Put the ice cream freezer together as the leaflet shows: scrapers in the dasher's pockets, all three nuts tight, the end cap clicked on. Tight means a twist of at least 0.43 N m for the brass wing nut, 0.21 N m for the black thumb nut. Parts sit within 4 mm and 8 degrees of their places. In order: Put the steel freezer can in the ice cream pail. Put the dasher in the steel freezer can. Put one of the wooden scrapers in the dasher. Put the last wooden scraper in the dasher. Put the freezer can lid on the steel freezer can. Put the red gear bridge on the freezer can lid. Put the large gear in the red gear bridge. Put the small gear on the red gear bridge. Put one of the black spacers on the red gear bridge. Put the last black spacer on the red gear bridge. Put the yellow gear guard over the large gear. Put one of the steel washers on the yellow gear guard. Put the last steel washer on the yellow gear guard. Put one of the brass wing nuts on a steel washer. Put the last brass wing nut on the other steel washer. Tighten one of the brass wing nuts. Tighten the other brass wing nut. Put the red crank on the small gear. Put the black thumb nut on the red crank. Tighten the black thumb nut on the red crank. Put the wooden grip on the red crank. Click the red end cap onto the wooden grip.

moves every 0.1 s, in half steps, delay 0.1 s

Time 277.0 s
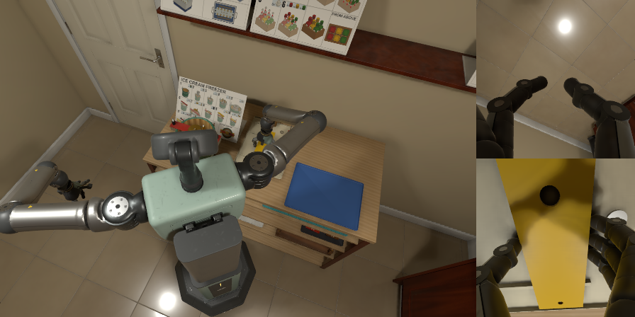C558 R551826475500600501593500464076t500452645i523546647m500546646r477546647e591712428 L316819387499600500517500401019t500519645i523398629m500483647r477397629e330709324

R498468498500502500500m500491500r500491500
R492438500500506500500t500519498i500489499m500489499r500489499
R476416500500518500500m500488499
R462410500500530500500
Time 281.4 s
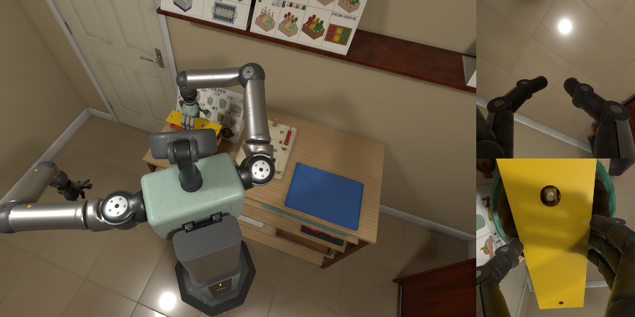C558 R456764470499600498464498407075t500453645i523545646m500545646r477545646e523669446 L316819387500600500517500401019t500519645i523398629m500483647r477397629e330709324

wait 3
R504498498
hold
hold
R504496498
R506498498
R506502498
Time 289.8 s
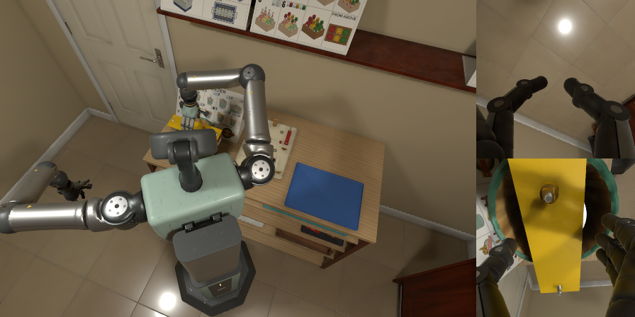C558 R455765470498600500464499407105t500438646i523573645m500561648r477571645e524670447 L316819387499600500517500401019t500519645i523398629m500483647r477397629e330709324

Rt500485499i500528485r500530486
Rt500492499i500517489m500506499r500517489
Rt500495499r500508494
hold
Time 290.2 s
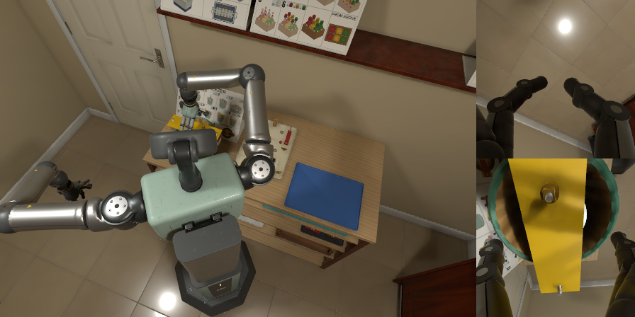C558 R455765470498600500464499407126t500425646i523602630m500574646r477601631e524670447 L316819387499600500517500401019t500519645i523398629m500483647r477397629e330709324

R508496498500502500500t500501499m500498500
R532490496500510500500t500505499m500494500
R558482493500518500500t500508500m500491500
R580480495500524500500t500510500m500490500
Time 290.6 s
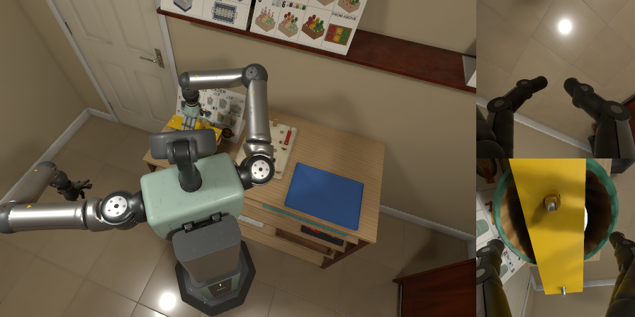C558 R461763470499600500457499410121t500430645i523603629m500568647r477603629e531670446 L316819387500600500517500401019t500519645i523398629m500483647r477397629e330709324

R590480497500528500500t500510500m500490500e576492489
R594484499500530500500t500509500m500489500e578494485
R596488501498532500500t500507500m500489500e578502483
R596494505498532498500t500506500m500489500
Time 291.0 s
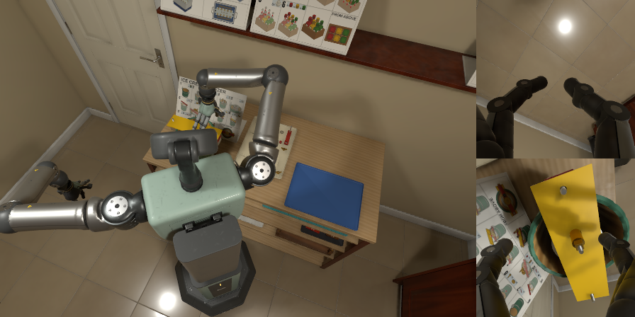C558 R479760470498600500440499420100t500439646i523603629m500557647r477603629e545668444 L316819387499600500517500401019t500519645i523398629m500483647r477397629e330709324

R594500511500532498500t500506499m500489500
R596508517500532498500t500507499m500489495
R596516519500530500500t500507499m500488491
R592524523500530500500t500508499m500489487e558524481
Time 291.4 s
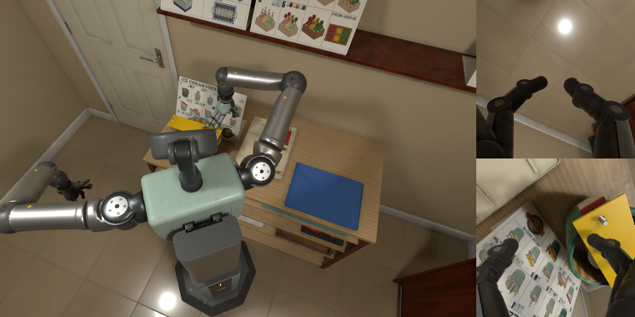C558 R499761473498600500423499437079t500446645i523603629m500543645r477603629e562672440 L316819387500600500517500401019t500519645i523398629m500483647r477397629e330709324

R590530525498532500500t500509498m500490488e548524483
R584536529500532500500t500509495m500490492
R580542531500532498500t500510492m500490496
R578548529500532498500t500510489m500491499
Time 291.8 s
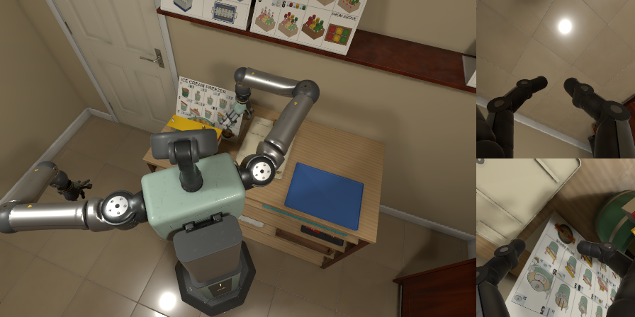C558 R520770480498600499408498460053t500458641i523603629m500528631r477603629e577680435 L316819387499600500517500401019t500519645i523398629m500483647r477397629e330709324

R576554525500532500500t500510488m500495500
R572558517502530500500t500510491m500496500
R574560511502532500500t500508495e526530488
R572560499500530500500t500507499
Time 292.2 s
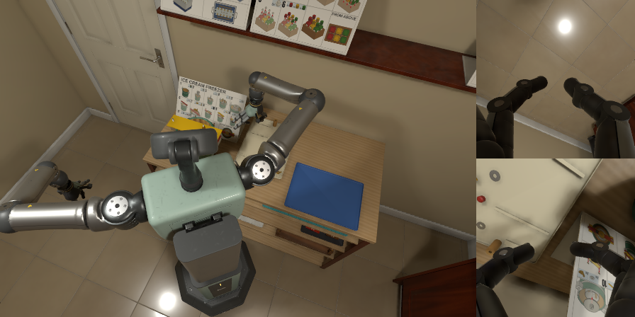C558 R537783485498600500401498483034t500470629i523603629m500522631r477603629e584688432 L316819387499600500517500401019t500519645i523398629m500483647r477397629e330709324

R568562491500530500500t500506500e532542482
R566566485502532498500t500505501e536552478
R564568479502532500500e538554472
R562568475500530500500e534550472
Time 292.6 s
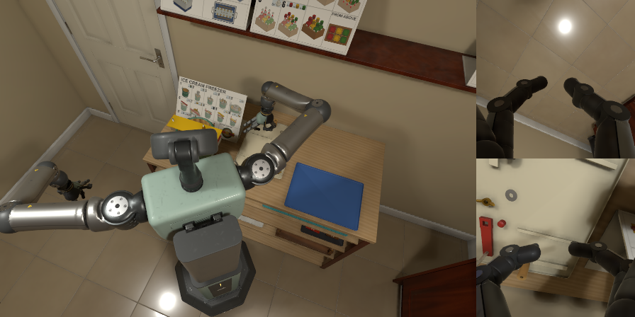C558 R551798482498600500400498507028t500476629i523603629m500521631r477603629e592698426 L316819387499600500517500401019t500519645i523398629m500483647r477397629e330709324

R560570473500530500500e530546472
R554570475502530500500e522538476
R550570473502530500500e518534478
R544564475500528500500e512528484
